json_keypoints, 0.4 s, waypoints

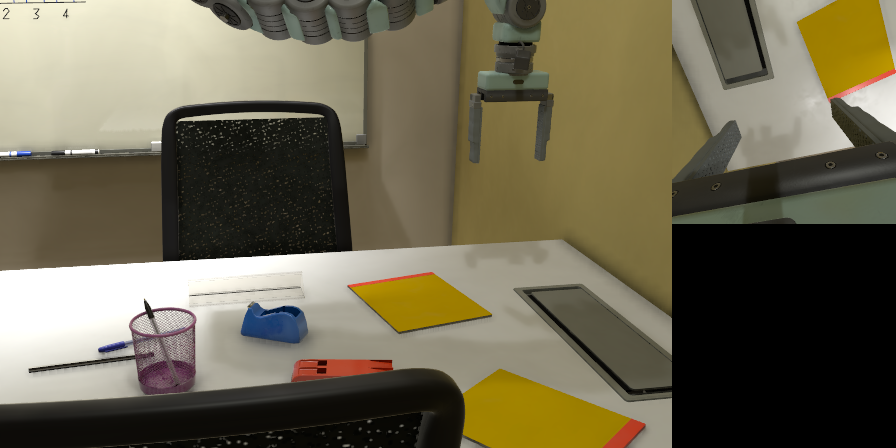R 149 582 251, 0 0 -100, 0 -100 0, 110. Base. Camera 1374 76 535, -94 15 -31, 16 99 0
{"arm": {"points": [149.0, 582.4, 371.1, 149.1, 647.3, 251.1, 149.1, 517.3, 251.1]}, "base": [0.0, 0.0, 0.000]}

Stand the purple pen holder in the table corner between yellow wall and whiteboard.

{"arm": {"points": [149.4, 582.1, 371.0, 149.5, 647.1, 251.0, 149.3, 517.1, 251.0]}, "base": [43.4, -101.0, -0.002]}
